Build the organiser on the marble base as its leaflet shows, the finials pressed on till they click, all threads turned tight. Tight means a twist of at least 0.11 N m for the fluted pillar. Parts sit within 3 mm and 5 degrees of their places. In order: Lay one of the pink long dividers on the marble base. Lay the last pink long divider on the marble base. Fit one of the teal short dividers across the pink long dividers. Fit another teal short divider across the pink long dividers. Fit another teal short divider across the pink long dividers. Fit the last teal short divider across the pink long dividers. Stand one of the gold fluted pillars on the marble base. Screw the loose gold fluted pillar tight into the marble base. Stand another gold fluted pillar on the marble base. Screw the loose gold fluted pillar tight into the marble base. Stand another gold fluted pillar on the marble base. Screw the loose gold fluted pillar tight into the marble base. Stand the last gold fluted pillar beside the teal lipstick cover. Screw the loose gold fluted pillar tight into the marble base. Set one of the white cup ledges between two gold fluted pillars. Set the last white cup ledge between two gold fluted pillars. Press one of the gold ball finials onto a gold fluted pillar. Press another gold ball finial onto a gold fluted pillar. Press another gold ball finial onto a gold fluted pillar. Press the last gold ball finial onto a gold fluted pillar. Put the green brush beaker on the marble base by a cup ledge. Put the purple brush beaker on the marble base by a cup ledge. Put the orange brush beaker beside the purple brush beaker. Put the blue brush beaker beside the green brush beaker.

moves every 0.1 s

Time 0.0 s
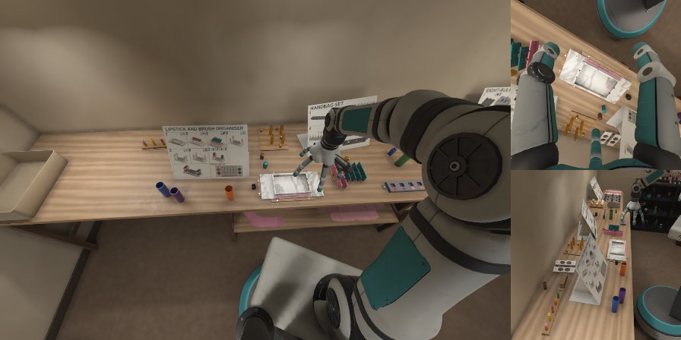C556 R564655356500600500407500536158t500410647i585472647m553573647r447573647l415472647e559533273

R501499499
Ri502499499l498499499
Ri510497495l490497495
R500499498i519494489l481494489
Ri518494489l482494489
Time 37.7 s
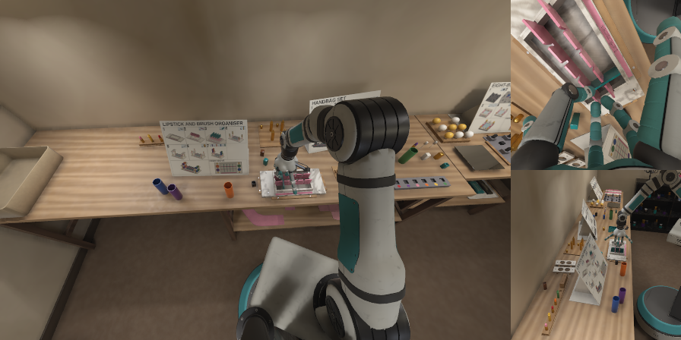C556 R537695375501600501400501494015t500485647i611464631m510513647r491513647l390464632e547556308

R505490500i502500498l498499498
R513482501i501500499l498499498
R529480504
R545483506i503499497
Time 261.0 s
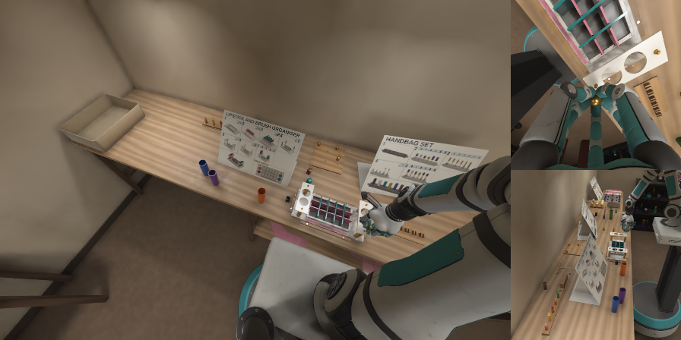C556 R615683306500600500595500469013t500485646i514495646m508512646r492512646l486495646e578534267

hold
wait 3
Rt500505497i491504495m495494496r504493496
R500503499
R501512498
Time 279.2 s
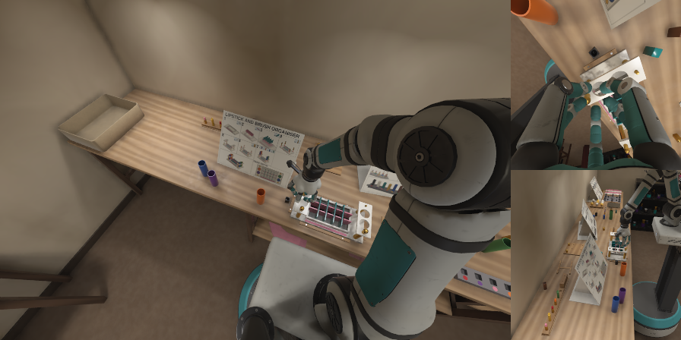C556 R552679341501600500596499473031t500476647i523492646m514519647r486519646l477493646e557535280

R504500502500500501500 B538477500
B540476500
B536479500
B526484500
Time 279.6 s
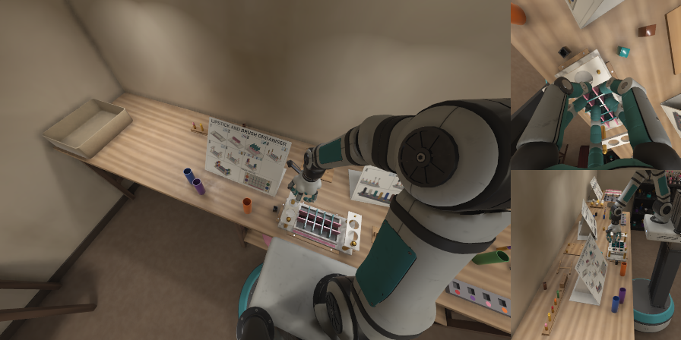C556 R551680340500600500596500473031t500476647i523492646m514519647r486519646l477493646e554535278

B513492500
hold
hold
R500500500
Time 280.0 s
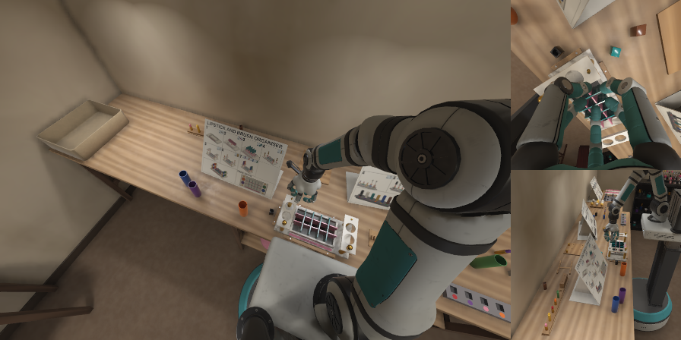C556 R551679340500600500596500473031t500476647i523492646m514519647r486519646l477493646e555535279

hold
hold
hold
hold
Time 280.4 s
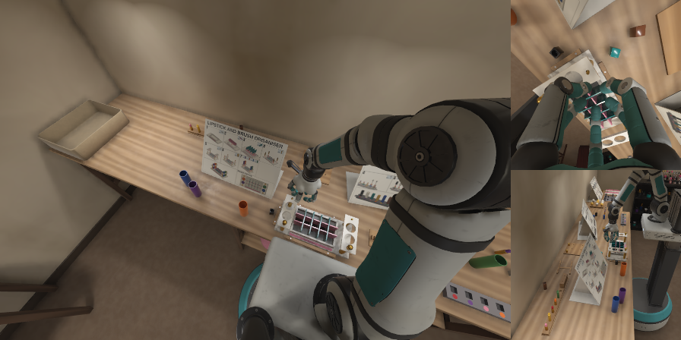C556 R551680340500600500596500473031t500476647i523492646m514519647r486519646l477493646e555535279

R509499507
R519498519
R530498534
R535497546500499500500
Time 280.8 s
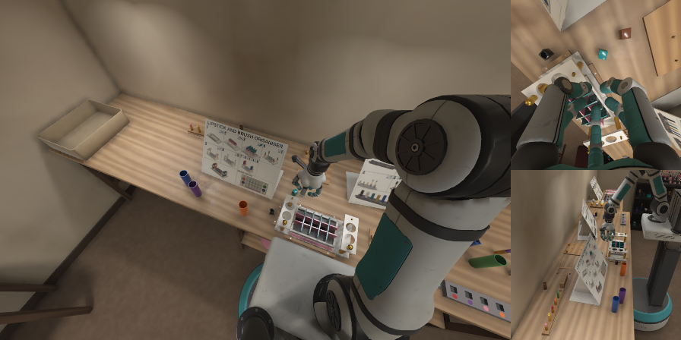C556 R558679349500600500596500473031t500476647i523492646m514519647r486519646l477493646e558538284

R535497555
R532497560
R527497563
R522496564501499500500
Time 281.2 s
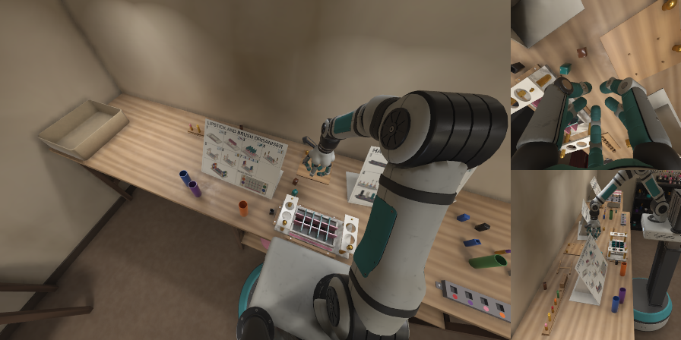C556 R572678375500600499597500474031t500476647i523492646m514519647r486519646l477493646e563548299

R516496566
R512496566501499499500
R508497561501499499500
R505498555
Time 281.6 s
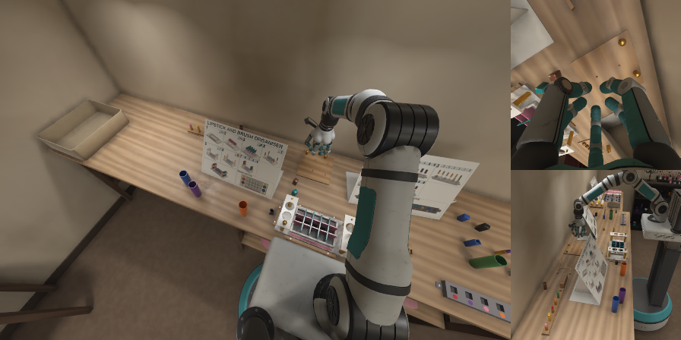C556 R577677402500600499597500475031t500476647i523492646m514519647r486519646l477493646e566564315

R503501550
R501506544501499500500
R500511537
R500514522
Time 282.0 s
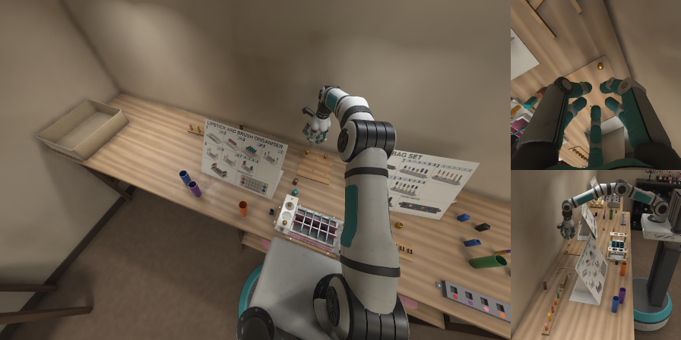C556 R578680422500600499597500476031t500476647i523492646m514519647r486519646l477493646e566585326

R500514508
R501508501
hold
hold
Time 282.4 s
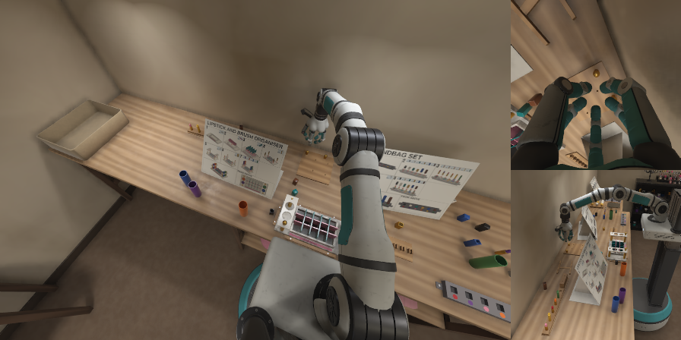C556 R578684425500600500597500476031t500476647i523492646m514519647r486519646l477493646e567590328

R500499499
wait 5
R501498498
hold
R500498498
